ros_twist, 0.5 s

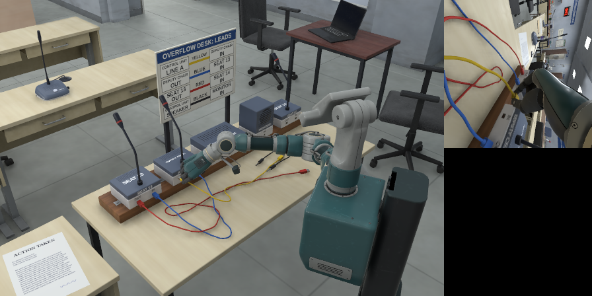R 639 -279 109, 60 -18 -78, 28 96 -1, 2, tips 14 35 124, 16 59 126, 6 45 63, -10 42 56, -22 42 51. Base. Camera -28 891 1128, 34 -77 -55, -91 -41 0

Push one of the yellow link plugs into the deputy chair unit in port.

twist: {linear: {x: -0.006, y: -0.047, z: 0.007}, angular: {x: 0.01, y: 0.01, z: -0.17}}
gripper: {position: 0.000}
thumb: {thumb_x: 0.000, thumb_y: 0.000, thumb_z: 0.000}
index: {index_x: 0.000, index_y: 0.000, index_z: 0.000}
middle: {middle_x: 0.000, middle_y: 0.000, middle_z: 0.000}
ring: {ring_x: 0.000, ring_y: 0.000, ring_z: 0.000}
little: {little_x: 0.000, little_y: 0.000, little_z: 0.000}
cmd_vel: {linear: {x: 0.000, y: 0.000}, angular: {z: 0.000}}
